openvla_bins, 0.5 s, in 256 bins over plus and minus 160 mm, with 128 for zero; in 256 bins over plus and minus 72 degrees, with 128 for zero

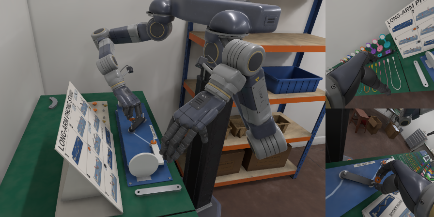R -129 40 976, -6 88 47, 81 31 -49, 17, tips 15 31 124, 24 64 125, 7 63 125, -10 41 59, -21 40 53. L 54 87 558, -6 88 47, 87 -19 46, 96, tips 15 12 123, 21 -106 124, 4 -106 125, -13 -107 122, -28 -104 102. Base. Camera 613, 6 -88 -47

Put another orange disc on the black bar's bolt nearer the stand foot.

125 134 134 128 128 128 5 128 128 128 128 128 128 128 128 128 128 128 128 128 128 128 128 128 128 128 128 128 255 128 128 128 128 128 128 128 128 128 128 128 128 128 128 128 128 128 128
